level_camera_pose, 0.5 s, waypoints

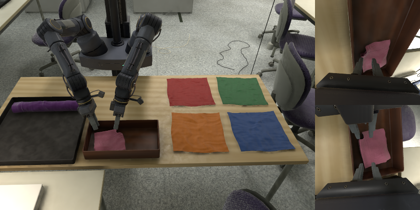R -284 861 803, 29 91 -30, 3 -32 -95, 24. L -186 861 808, -23 92 -32, 4 -32 -95, 26. Base. Camera 927, 1 67 74, 100 -1 0
R429715451529591470503468405024 L453715452477592468504468405026 B500500500

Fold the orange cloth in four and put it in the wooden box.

R429692454529591470503468405040 L453692455477592468504468405040
